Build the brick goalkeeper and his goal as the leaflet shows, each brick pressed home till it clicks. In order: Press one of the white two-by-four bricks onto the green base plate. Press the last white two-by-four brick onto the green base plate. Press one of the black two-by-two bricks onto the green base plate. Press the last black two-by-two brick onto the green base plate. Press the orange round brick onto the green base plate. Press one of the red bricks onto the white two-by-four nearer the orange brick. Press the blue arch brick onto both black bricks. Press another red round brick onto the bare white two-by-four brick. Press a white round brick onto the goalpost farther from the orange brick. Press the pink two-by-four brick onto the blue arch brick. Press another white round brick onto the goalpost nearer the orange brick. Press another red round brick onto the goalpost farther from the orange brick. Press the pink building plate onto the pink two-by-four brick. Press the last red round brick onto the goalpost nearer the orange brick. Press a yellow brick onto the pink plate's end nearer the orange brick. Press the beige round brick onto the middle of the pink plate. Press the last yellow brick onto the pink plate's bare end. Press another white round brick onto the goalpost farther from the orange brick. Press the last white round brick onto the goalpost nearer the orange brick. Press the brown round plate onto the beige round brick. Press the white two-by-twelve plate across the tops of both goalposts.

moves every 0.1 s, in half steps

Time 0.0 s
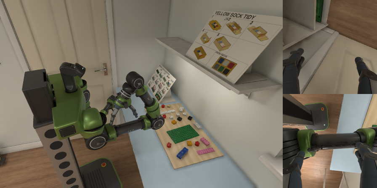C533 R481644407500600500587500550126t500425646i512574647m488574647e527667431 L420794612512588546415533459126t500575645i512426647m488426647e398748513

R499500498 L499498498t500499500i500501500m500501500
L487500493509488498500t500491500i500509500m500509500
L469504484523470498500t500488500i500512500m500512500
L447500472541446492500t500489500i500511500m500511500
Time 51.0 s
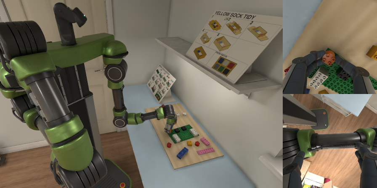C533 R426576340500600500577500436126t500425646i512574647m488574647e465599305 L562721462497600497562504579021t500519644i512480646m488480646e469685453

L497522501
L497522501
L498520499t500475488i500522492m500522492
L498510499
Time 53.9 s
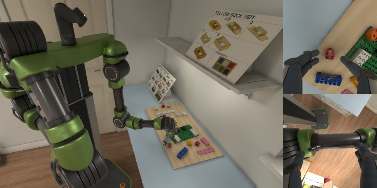C533 R426576340500600500577500436126t500425646i512574647m488574647e465599305 L557716429500600500564500577053t500536645i512465647m488465647e471685452

L502528501
L500536500t500495500i500505500m500505500
L500532500t500496500i500505500m500505500
L497520501t500496500i500505500m500505500
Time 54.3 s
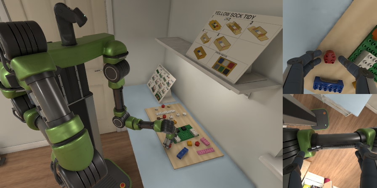C533 R426576340500600500577500436126t500425646i512574647m488574647e465599305 L557722428500600500564500577041t500530645i512471647m488471647e470685452

Lt500496500i500505500m500505500
Lt500496500i500505500m500505500
Lt500496500i500505500m500505500
Lt500496500i500505500m500505500
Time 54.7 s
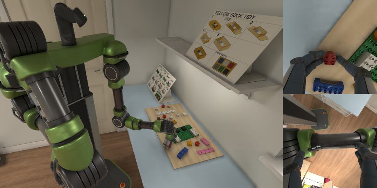C533 R426576340500600500577500436126t500425646i512574647m488574647e465599305 L557723429500600500564500577030t500525645i512477647m488477647e470685452

L500496500t500496500i500505500m500505500
L501478503498502499500t500496500i500505500m500505500
L506456506498506499500t500501500i500506500m500501500
L522440522497518501500t500495498i500504498m500505498
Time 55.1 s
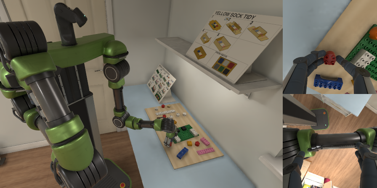C533 R426576340500600500577500436126t500425646i512574647m488574647e465599305 L558718429500600500566500575026t500524646i512482647m488480647e470685452

L537436540499534504500t500484494i500511495m500513495
L555448557497548503500t500478491i500514494m500516494
L564466566497558503500t500480492
L563484564497554503500
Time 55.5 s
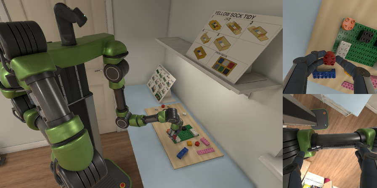C533 R426576340500600500577500436126t500425646i512574647m488574647e465599305 L566710437497600498582503557022t500521644i512482646m488481646e475684451

L551500555499546502500t500481493i500515495m500517494
L534514537500530500500t500478491i500517494m500519493
L516522520500516500500
L506516506i500517493
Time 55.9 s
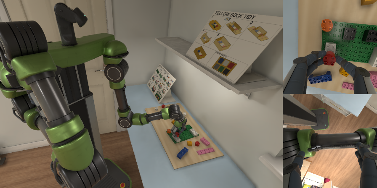C533 R426576340500600500577500436126t500425646i512574647m488574647e465599305 L573713445495600498592505538022t500521644i512483646m488481646e479684452

L499508502
hold
hold
hold
L497504501501502498500
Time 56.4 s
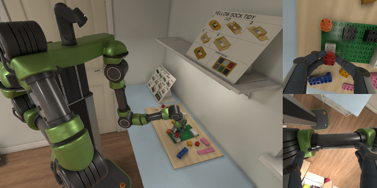C533 R426576340500600500577500436126t500425646i512574647m488574647e465599305 L573713445496600498593505538022t500521644i512483646m488481646e478684452

L496508501
L496510501501502498500
L496508501
L497508501
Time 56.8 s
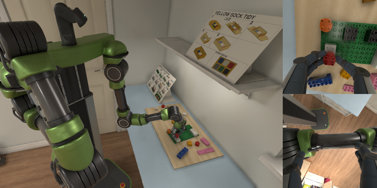C533 R426576340500600500577500436126t500425646i512574647m488574647e465599305 L573715445496600499593504537022t500521644i512483646m488481646e477684452

L497510501
L498514499
L498518499t500477490i500518493m500520492
L497522501t500475489i500520492m500522491
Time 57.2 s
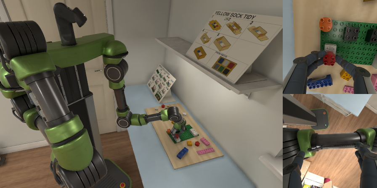C533 R426576340500600500577500436126t500425646i512574647m488574647e465599305 L573716445497600499593503537022t500520644i512483646m488481646e477684452

L497522501
L497520501
L497518501t500475489
L497508501
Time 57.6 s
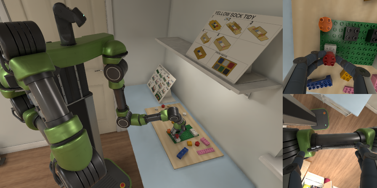C533 R426576340500600500577500436126t500425646i512574647m488574647e465599305 L573717445497600499593503537021t500520644i512483646m488481646e476684452

L497500501
L497498501
hold
hold
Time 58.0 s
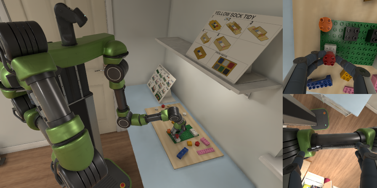C533 R426576340500600500577500436126t500425646i512574647m488574647e465599305 L573717445496600499593504537021t500520644i512483646m488481646e477684452

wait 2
Lt500481492i500516494m500517494
Lt500493498i500505498m500506498
L498498499t500501500i500499500m500499500
Lt500502500i500498500m500498500
Lt500503500i500497500m500497500
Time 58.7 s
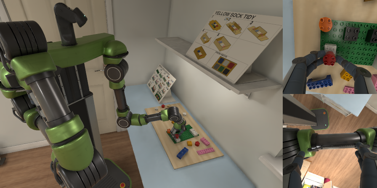C533 R426576340500600500577500436126t500425646i512574647m488574647e465599305 L573717445496600499593504537027t500523644i512480646m488478646e476684452

Lt500503500i500496500m500496500
Lt500514501i500484500m500487500
Lt500521501i500478500m500480500
Lt500526501i500474500m500475500
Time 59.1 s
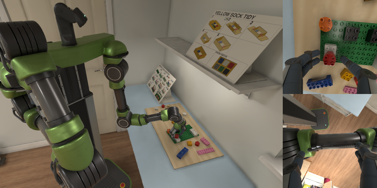C533 R426576340500600500577500436126t500425646i512574647m488574647e465599305 L573717445496600499593504537059t500540645i512463647m488463647e476684452

Lt500527500i500473500m500473500
Lt500526500i500477500m500476500
Lt500516500i500482500m500483500
Lm500491499
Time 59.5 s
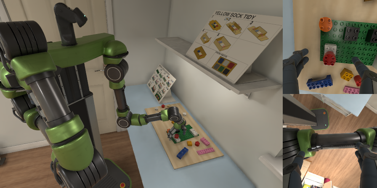C533 R426576340500600500577500436126t500425646i512574647m488574647e465599305 L573717445497600499593504537113t500567646i512437647m488437647e476684452

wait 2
Lm500499500
L499496502
L499492502
L497488501
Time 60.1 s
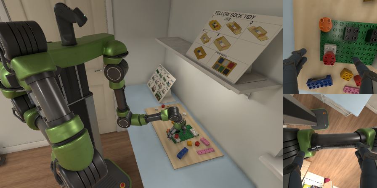C533 R426576340500600500577500436126t500425646i512574647m488574647e465599305 L573716445497600499593504537119t500568646i512432647m488433647e477684452

L498484499
L498482499
L498478499
L498474499
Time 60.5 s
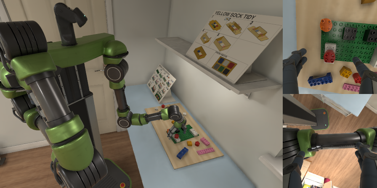C533 R426576340500600500577500436126t500425646i512574647m488574647e465599305 L573713445497600499593504537119t500568646i512432647m488433647e477684452

L499474496500498500500
L499478489500496500500
L502482482501492498500
L502484475501490498500
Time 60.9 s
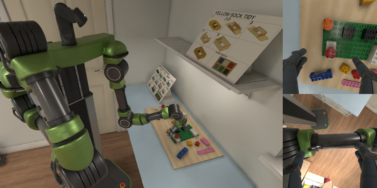C533 R426576340500600500577500436126t500425646i512574647m488574647e465599305 L573710443497600499592504538119t500568646i512432647m488433647e479684451

L505490461501486498500
L505496447501482498500
L507502435501478498500
L509502431501476498500
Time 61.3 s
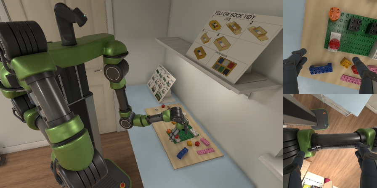C533 R426576340500600500577500436126t500425646i512574647m488574647e465599305 L574709436498600499589502546119t500568646i512432647m488433647e482683449

L508506433501476498500
L507508435501478498500
L506512439501480498500
L507512443501480498500
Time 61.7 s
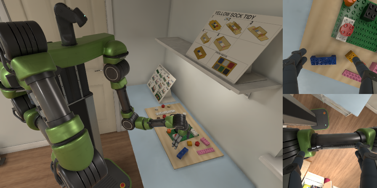C533 R426576340500600500577500436126t500425646i512574647m488574647e465599305 L576710424499600500581501558119t500568646i512432647m488433647e487682445

L506514451500482500500
L504514457500484500500
L503516467500490500500
L501516477501492498500
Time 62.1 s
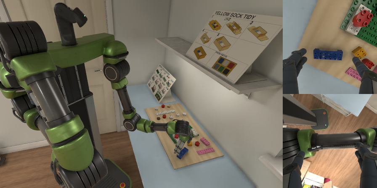C533 R426576340500600500577500436126t500425646i512574647m488574647e465599305 L577713415500600500574500567119t500568646i512432647m488433647e491681441

L501514485
L501514492
L499510496500498500500
hold
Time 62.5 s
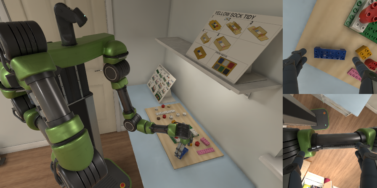C533 R426576340500600500577500436126t500425646i512574647m488574647e465599305 L578715413500600500573500569119t500568646i512432647m488433647e491681441

hold
L497498501
hold
L497500501t500496500i500503500m500504500
L499512502i500504500m500505500
L502524501t500496500m500505500
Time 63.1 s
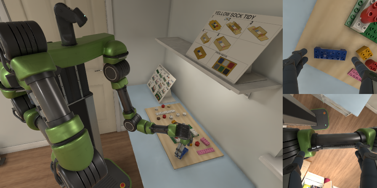C533 R426576340500600500577500436126t500425646i512574647m488574647e465599305 L578717412500600500572500569112t500565646i512435647m488436647e491681441

L502530501t500496500i500503500m500504500
L500526500t500496500i500504500m500504500
L497516501t500496500m500505500
Lt500496500i500503500m500505500
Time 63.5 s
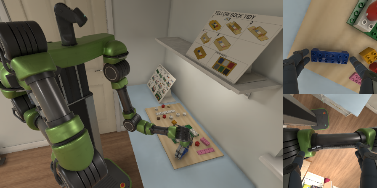C533 R426576340500600500577500436126t500425646i512574647m488574647e465599305 L578721412500600500572500569103t500560646i512439647m488442647e490681441

Lt500496500i500503500m500505500
Lt500496500i500504500m500505500
Lt500496500m500505500
L499496502t500499500i500504500m500501500
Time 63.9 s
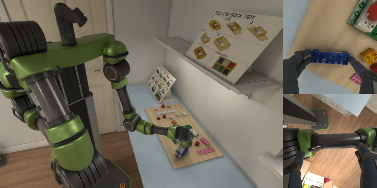C533 R426576340500600500577500436126t500425646i512574647m488574647e465599305 L578722412500600500572500569094t500556646i512443647m488446647e490681441

L499476504t500501500i500504500
L501454511498502499500i500504500
L505434535498508499500i500504500
L507426566500514500500i500504500
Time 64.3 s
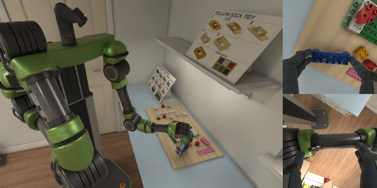C533 R426576340500600500577500436126t500425646i512574647m488574647e465599305 L578714416500600499574500567094t500558646i512447647m488446647e491681441

L512432601500520500500t500494500m500505500
L516446628499524502500t500481500i500512500m500514500
L518464647499528502500t500469498i500521499m500523499
L518478654500530500500t500468498i500524499m500525499
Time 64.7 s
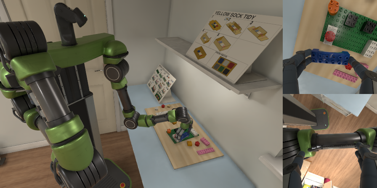C533 R426576340500600500577500436126t500425646i512574647m488574647e465599305 L581705438499600499583502555090t500554645i512447647m488447646e490682447

L519494650500530500500t500467497i500527498m500528498
L518506639503528499500i500528498
L515520617503524499500
L509528592503518499500
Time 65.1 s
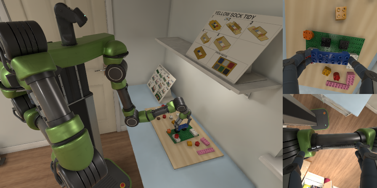C533 R426576340500600500577500436126t500425646i512574647m488574647e465599305 L585707461499600499591501541089t500554645i512448647m488448646e489682453

L504536558500512500500
L501534530
L499524510
hold
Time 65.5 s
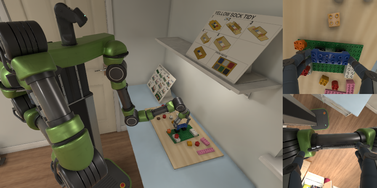C533 R426576340500600500577500436126t500425646i512574647m488574647e465599305 L585712467499600499593502537089t500554645i512448647m488448646e488683455

hold
hold
L497502501499500497500
L497508501497500497500
L496510501
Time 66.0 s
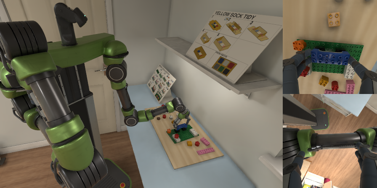C533 R426576340500600500577500436126t500425646i512574647m488574647e465599305 L585713467500600499593501537089t500554645i512448647m488448646e487683455

L498508499498500499500
L498506499
L498508499
L497514501
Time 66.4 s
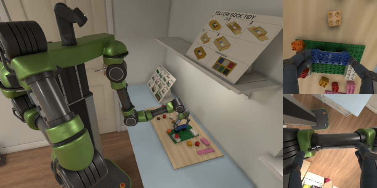C533 R426576340500600500577500436126t500425646i512574647m488574647e465599305 L585714467500600498593501537089t500554645i512448647m488448646e486683455

L497520501
L497526501
L497528501
hold
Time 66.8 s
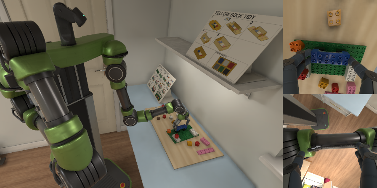C533 R426576340500600500577500436126t500425646i512574647m488574647e465599305 L585716467500600498593501537089t500554645i512447646m488448646e486683455

hold
L497512501
L497500501
L497498501
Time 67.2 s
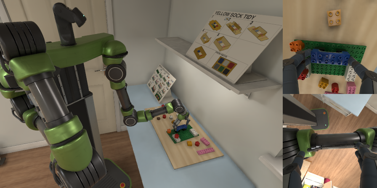C533 R426576340500600500577500436126t500425646i512574647m488574647e465599305 L585715467500600498593501537089t500554645i512448646m488448646e486683455

hold
hold
hold
Lt500467497i500527499
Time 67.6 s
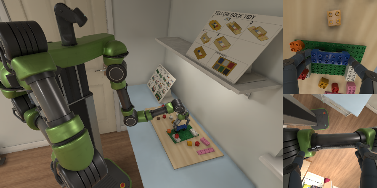C533 R426576340500600500577500436126t500425646i512574647m488574647e465599305 L585715467500600498593501537089t500554645i512448646m488448646e486683455

Lt500475499i500520500m500521500
Lt500492500i500507500m500507500
L498496499t500501500i500499500m500499500
L498492499t500502500i500498500m500498500
L498486499t500503500i500497500m500497500
L498478499t500503500i500496500m500496500
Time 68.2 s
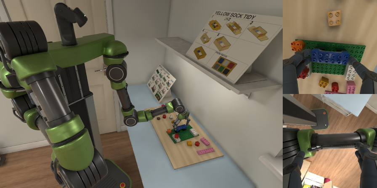C533 R426576340500600500577500436126t500425646i512574647m488574647e465599305 L585714467500600498593501537096t500557645i512444646m488445646e486683455

L497472501t500505500i500495500m500495500
L497468501t500503500i500497500
L497470501
L498478499
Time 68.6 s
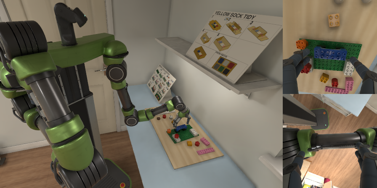C533 R426576340500600500577500436126t500425646i512574647m488574647e465599305 L585710467500600498593501537103t500561645i512441647m488440646e487683455

hold
hold
hold
L490484511500494500500t500494500i500504500m500505500
L480470527500486500500t500486500i500512500m500513500
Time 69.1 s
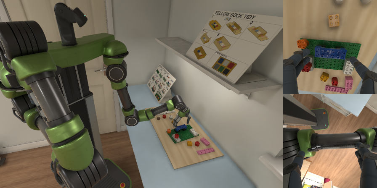C533 R426576340500600500577500436126t500425646i512574647m488574647e465599305 L585708467500600498593501538101t500559645i512442646m488441646e488682455

L459466558500468500500t500486500i500512500m500513500
L441476586502454501500t500486500i500512500m500513500
L426492608502440501500t500487500i500512500m500513500
L418506618502434501500t500494500i500512500m500511500
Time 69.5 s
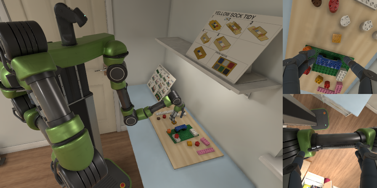C533 R426576340500600500577500436126t500425646i512574647m488574647e465599305 L576704480500600498581501559067t500542645i512457647m488458646e484683457

L415520619502432501500t500495500i500505500m500505500
L421532615504434501500t500500501i500500501m500500501
L431540599504444501500t500492500i500504500m500505500
L443544580503456503500t500498500i500503500m500503500
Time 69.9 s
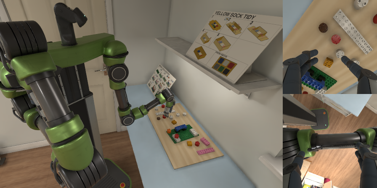C533 R426576340500600500577500436126t500425646i512574647m488574647e465599305 L563709500501600499552501586057t500537646i512462647m488463647e478684457

L463544553502470501500t500491499i500508499m500507499
L479540531502482501500t500502500i500501500m500499500
L489526513i500499500m500499500
L494512504
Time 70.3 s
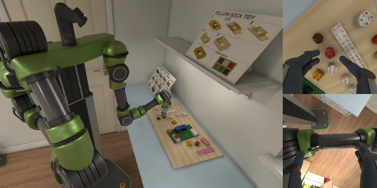C533 R426576340500600500577500436126t500425646i512574647m488574647e465599305 L558715507500600499540500592049t500533645i512467647m488467646e475684457

hold
hold
hold
L500512500t500495500i500505500m500505500
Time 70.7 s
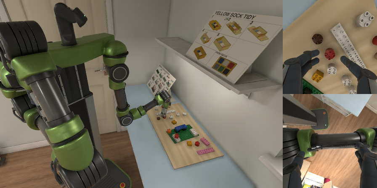C533 R426576340500600500577500436126t500425646i512574647m488574647e465599305 L558716507500600500539500592053t500536645i512465647m488466646e475684457

L500526500
L500532500t500495500i500505500
L498528499t500495500i500505500m500505500
L498518499t500495500i500505500m500505500
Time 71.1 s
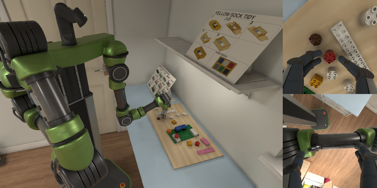C533 R426576340500600500577500436126t500425646i512574647m488574647e465599305 L558721507500600500539500592041t500529645i512472647m488472646e474684457

Lt500495500i500505500m500505500
Lt500495500i500505500m500505500
Lt500495500i500505500m500504500
Lt500495500i500505500m500504500
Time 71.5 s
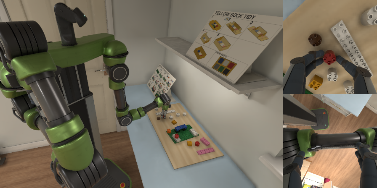C533 R426576340500600500577500436126t500425646i512574647m488574647e465599305 L558722507500600500539500592029t500523645i512477647m488477646e474684456

L498496499t500495500i500505500m500504500
L501480498t500498500i500505500m500504500
L507460492i500501500m500500501
L530446472t500489496i500508497m500507498
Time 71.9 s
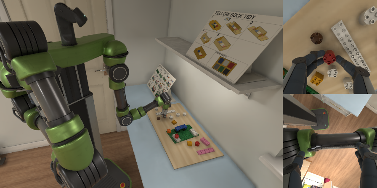C533 R426576340500600500577500436126t500425646i512574647m488574647e465599305 L559718506500600500539500592026t500522646i512479647m488479647e475684457

L555444449497500501500t500478491i500516494m500515494
L583448424t500472486i500523490m500522490
L598456411t500474487m500521491
L610464400497500501500i500523491m500521492
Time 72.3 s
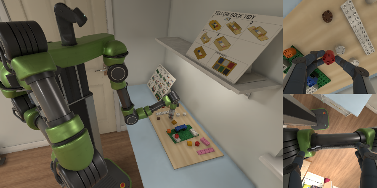C533 R426576340500600500577500436126t500425646i512574647m488574647e465599305 L574710493499600499539501592022t500519644i512480647m488480646e486683458

L613470397496500501500t500475488i500524490
L614478395t500480492i500519493m500517494
L611484396496500501500t500483494i500517494m500515495
L607492401t500480492i500519493m500518494
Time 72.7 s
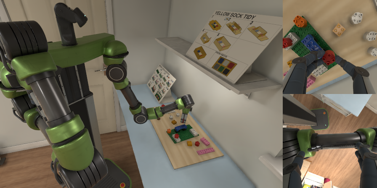C533 R426576340500600500577500436126t500425646i512574647m488574647e465599305 L591707477498600498539503592022t500519644i512480647m488480646e503678456

L599500407t500478491i500520492m500518493
L584510421496500499500t500476489i500522491m500521492
L565520438t500474488i500523490m500522491
L540526463
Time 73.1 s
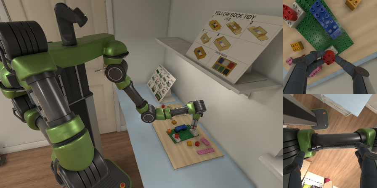C533 R426576340500600500577500436126t500425646i512574647m488574647e465599305 L609709461498600496539505592022t500519644i512480646m488480646e517671452

L519530481
L504522493
hold
L498502499500500500500
